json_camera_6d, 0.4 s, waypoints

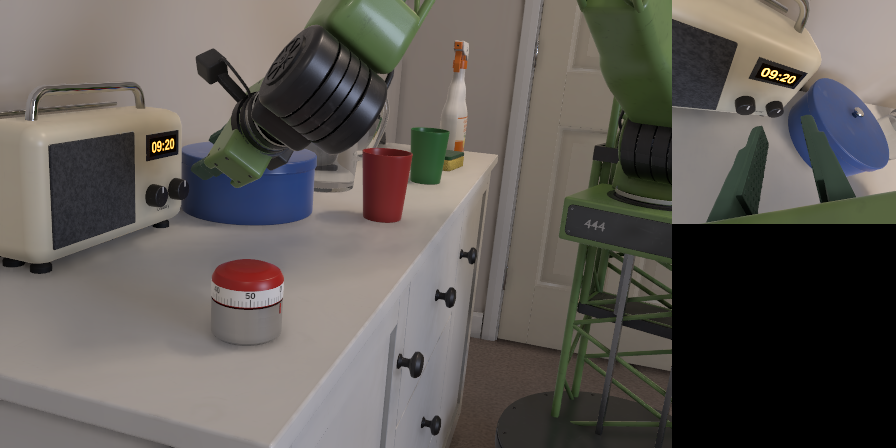R -152 -79 812, -58 17 80, 38 -81 45, 35. Camera 255, 6 -96 -26
{"arm": {"position": [-0.152, -0.079, 0.812], "rotation": [-0.720, -0.565, -0.404, 0.379, -0.807, 0.452], "gripper": 0.035}}

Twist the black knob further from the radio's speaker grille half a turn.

{"arm": {"position": [-0.180, -0.049, 0.854], "rotation": [-0.777, -0.402, -0.484, 0.275, -0.909, 0.314], "gripper": 0.035}}
